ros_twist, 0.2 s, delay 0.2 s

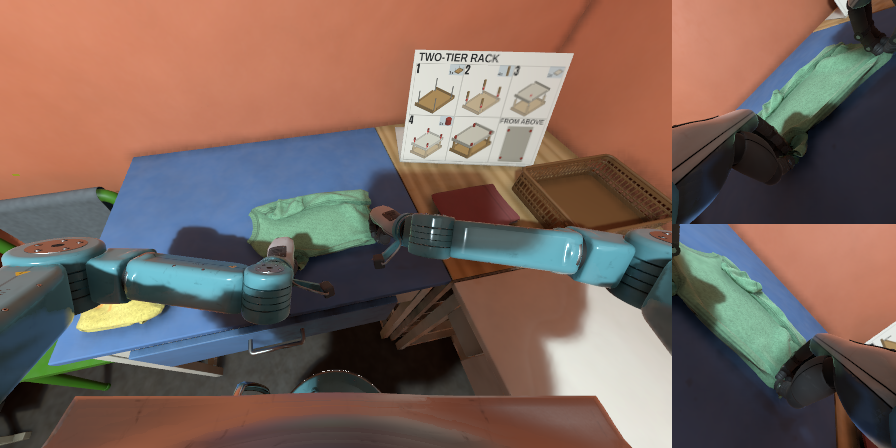R 478 -103 794, 8 3 -100, 95 31 9, 0, tips 15 45 120, 18 57 124, 4 53 123. L 396 104 796, 9 1 -100, -97 -21 -9, 0, tips 16 -44 120, 19 -59 124, 4 -59 124. Base. Head 0 55. Camera 155 0 1314, 57 0 -82, 0 -100 0

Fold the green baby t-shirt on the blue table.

right_twist: {linear: {x: -0.002, y: -0.006, z: 0.027}, angular: {x: -0.05, y: 0.11, z: 0.07}}
right_gripper: {position: 0.000}
right_thumb: {thumb_x: 0.001, thumb_y: 0.005, thumb_z: -0.002}
right_index: {index_x: 0.001, index_y: -0.006, index_z: -0.002}
right_middle: {middle_x: 0.002, middle_y: -0.006, middle_z: 0.000}
left_twist: {linear: {x: -0.018, y: 0.000, z: 0.041}, angular: {x: -0.01, y: 0.08, z: 0.07}}
left_gripper: {position: 0.000}
left_thumb: {thumb_x: 0.001, thumb_y: -0.005, thumb_z: -0.001}
left_index: {index_x: 0.000, index_y: 0.000, index_z: 0.000}
left_middle: {middle_x: 0.000, middle_y: 0.000, middle_z: 0.000}
cmd_vel: {linear: {x: 0.000, y: 0.000}, angular: {z: 0.00}}
head: {pan: 0.00, tilt: 0.00}
